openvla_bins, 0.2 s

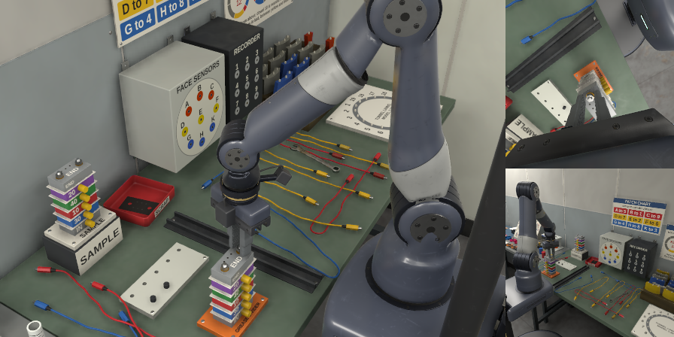R -24 143 1117, -1 81 59, 67 45 -59, 20. Base. Camera 943, 1 -81 -59

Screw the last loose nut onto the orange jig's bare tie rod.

129 128 127 131 61 79 46 128 128 128
